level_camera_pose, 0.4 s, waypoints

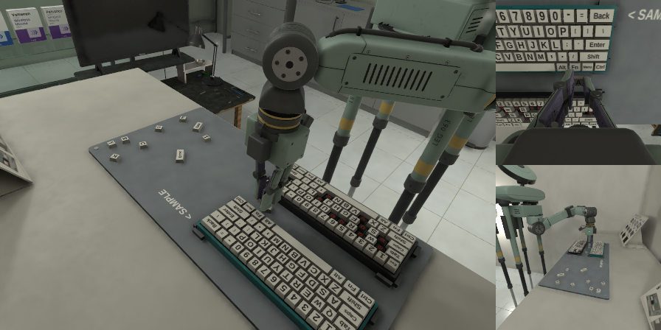R 62 369 382, -1 100 0, -71 0 71, 15. Camera 440, 5 62 78, 100 -8 0
R516592346499600500429500571015

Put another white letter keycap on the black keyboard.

R551593336500600500429500570013
